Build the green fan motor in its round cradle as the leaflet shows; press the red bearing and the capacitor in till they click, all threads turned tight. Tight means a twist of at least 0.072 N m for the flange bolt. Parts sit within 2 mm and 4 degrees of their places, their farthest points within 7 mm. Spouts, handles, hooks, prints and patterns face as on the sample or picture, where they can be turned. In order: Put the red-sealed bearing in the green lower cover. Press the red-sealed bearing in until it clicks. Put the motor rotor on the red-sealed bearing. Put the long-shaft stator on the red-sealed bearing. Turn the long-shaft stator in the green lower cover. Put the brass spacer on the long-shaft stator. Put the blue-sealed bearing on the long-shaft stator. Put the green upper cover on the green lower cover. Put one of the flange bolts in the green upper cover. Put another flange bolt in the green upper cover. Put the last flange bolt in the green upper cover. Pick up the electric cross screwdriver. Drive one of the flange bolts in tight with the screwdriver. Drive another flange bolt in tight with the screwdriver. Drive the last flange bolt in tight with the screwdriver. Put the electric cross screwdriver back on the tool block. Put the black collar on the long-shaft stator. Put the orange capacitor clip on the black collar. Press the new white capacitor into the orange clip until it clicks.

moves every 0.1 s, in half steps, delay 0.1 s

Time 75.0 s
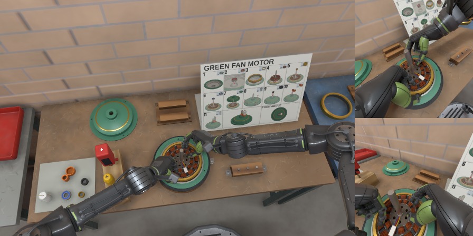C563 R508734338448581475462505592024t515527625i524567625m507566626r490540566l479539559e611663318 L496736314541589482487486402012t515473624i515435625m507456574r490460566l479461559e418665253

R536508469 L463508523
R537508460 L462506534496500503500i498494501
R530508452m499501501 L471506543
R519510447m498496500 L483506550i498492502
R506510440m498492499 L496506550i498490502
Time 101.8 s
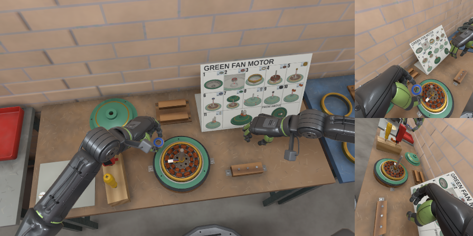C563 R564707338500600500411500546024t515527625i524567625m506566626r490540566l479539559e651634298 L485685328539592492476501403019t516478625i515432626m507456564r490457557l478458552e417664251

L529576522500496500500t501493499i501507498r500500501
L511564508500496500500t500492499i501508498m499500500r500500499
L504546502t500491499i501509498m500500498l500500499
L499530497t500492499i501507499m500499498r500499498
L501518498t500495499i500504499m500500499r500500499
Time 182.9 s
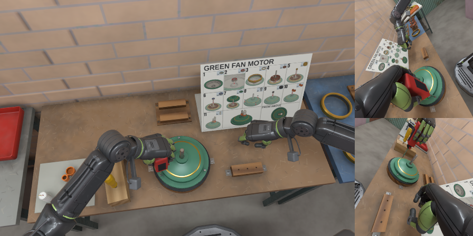C563 R565719339499600500403499522007t518531606i518563608m507543574r491540566l479539560e653663298 L484701317500600500408500462035t515478624i524428626m504427626r488412622l472413609e419672252

hold
L500510496
hold
hold
hold
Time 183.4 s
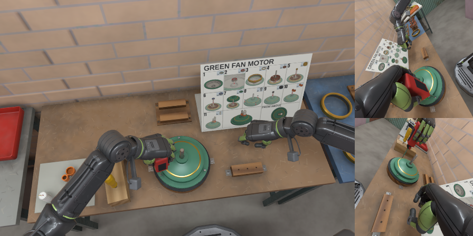C563 R565719339499600500403500522007t518531606i518563608m507543574r491540566l479539560e653663298 L485701317500600500408500462035t515478624i524428626m504427626r488412622l472413609e419672252

L499510497
hold
hold
hold
hold
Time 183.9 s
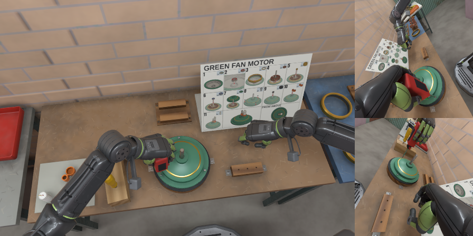C563 R565719339499600500403500522007t518531606i518563608m507543574r491540566l479539560e653663298 L485701317500600500408500462035t515478624i524428626m504427626r488412622l472413609e419672252

L500510496
hold
hold
L499510497
hold
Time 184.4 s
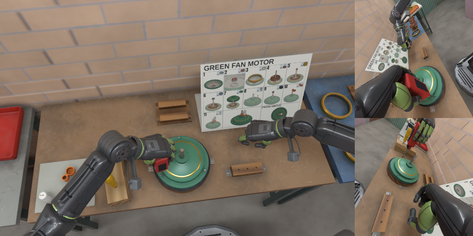C563 R565719339499600500403500522007t518531606i518563608m507543574r491540566l479539560e653663298 L485702317500600500408500462035t515478624i524428626m504427626r488412622l472413609e419672252

hold
hold
hold
L500510496
hold
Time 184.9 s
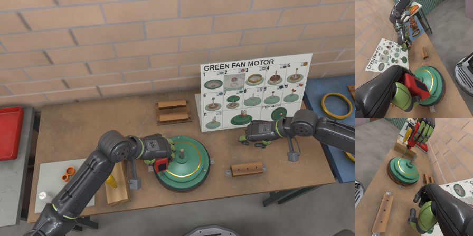C563 R565719339499600500403500522007t518531606i518563608m507543574r491540566l479539560e653663298 L485702317500600500408500462035t515478624i524428626m504427626r488412622l472413609e419672252

L499510497
hold
L499510497
hold
hold
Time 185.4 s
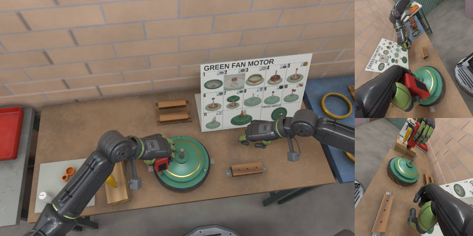C563 R565719339499600500403500522007t518531606i518563608m507543574r491540566l479539560e653663298 L485702317500600500408500462035t515478624i524428626m504427626r488412622l472413609e419672252

hold
hold
hold
hold
hold
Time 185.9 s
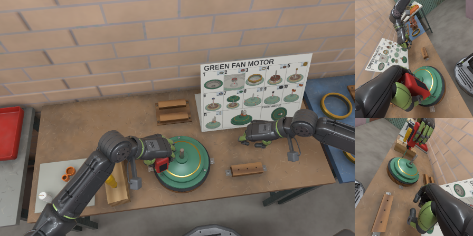C563 R565719339499600500403500522007t518531606i518563608m507543574r491540566l479539560e653663298 L485702317500600500408500461035t520478624i523428626m504429625r488412622l472413609e419672252

hold
hold
L502508496t491454479m501511496
Lt486455480i500529490m500507497
Lt484456481
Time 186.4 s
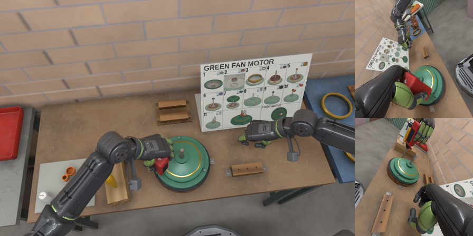C563 R564719339500600500403500522007t518531606i518563608m507543574r491540566l479539560e653663298 L484702317500600500408501460030t534478623i521428625m504436623r488412622l472413609e419672251

Lt483457481m500506497
L502508496499504502500t482457482m501505498
L502502496500490500500i499528490
L503498499498476499500
L503498504500468500500
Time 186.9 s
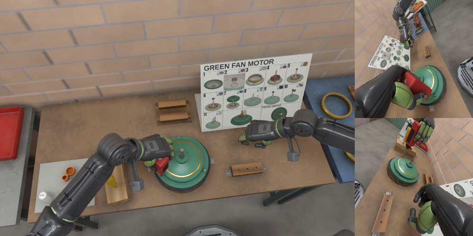C563 R564719339499600500403500522007t518531606i518563608m507543574r491540566l479539560e653663298 L484702317501600501412501453032t531478623i521428626m504434624r488412622l472413609e419672251

L503498504500466500500
L503498504500464500500t490457481m501511496
L503496504500464500500t494457481i499530489m501513495
L502490505503464499500t498457480m500515494
L500486504503466499500t502457480
